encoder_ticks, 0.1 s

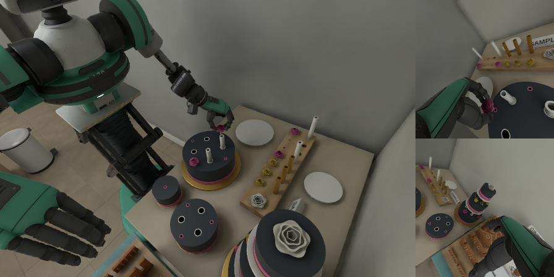R joints 62 63 -31 104 77 -84 6, 519 -294 375, 1 0 -100, 91 42 1, 96, tips 15 -12 123, 21 106 124, 4 106 125, -13 107 122, -28 104 102. L joints 19 24 -29 123 -9 -113 69, 435 203 150, -1 1 -100, -70 -72 0, 26, tips 15 -25 125, 24 -66 125, 6 -66 125, -10 -42 56, -22 -42 51. Torso joints 282. Base. Camera 796 -237 678, -49 50 -71, 78 62 -11
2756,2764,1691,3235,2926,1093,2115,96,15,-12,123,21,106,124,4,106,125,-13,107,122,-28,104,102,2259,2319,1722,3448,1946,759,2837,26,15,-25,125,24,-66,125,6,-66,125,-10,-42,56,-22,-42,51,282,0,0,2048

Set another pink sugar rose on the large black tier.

2756,2764,1691,3235,2926,1093,2116,96,15,-12,123,21,106,124,4,106,125,-13,107,122,-28,104,102,2241,2328,1722,3450,1947,781,2838,11,16,-41,121,23,-59,124,6,-58,123,-11,-42,56,-21,-41,51,282,0,0,2048
